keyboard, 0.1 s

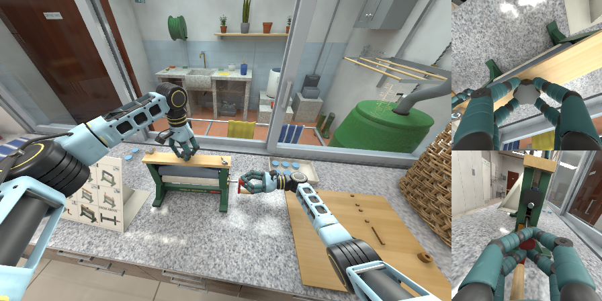R 80 529 413, -99 9 9, 7 -21 97, 0, tips 20 3 127, 19 10 133, -19 5 129, -19 -6 129. L -153 380 429, 1 100 -1, -83 1 56, 17, tips 19 16 129, 19 -17 130, -19 -17 130, -19 18 130. Base. Camera 635, 0 65 76, 100 0 0

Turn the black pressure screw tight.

R> a1 L> x15
